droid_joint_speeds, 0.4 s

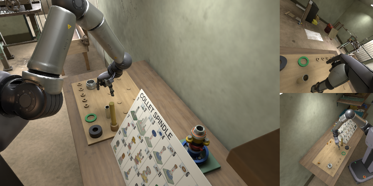R joints 143 7 -25 116 61 -56 -142, 395 -209 165, -7 3 -100, 34 94 0, 50, tips 13 -3 105, 12 82 105, 5 36 62, -8 34 55. Torso joints 845. Base. Camera -279 -522 730, 76 17 -62, 21 -98 -1

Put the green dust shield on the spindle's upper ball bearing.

[-0.32, 0.14, 0.49, 0.23, 0.39, 0.57, -0.79, 0.39, 0.000, 0.000, 0.000, 0.000, 0.000, 0.000, 0.000, 0.000, 0.000, 0.000, 0.000, 0.000, 0.001, 0.000, 0.000, 0.000]
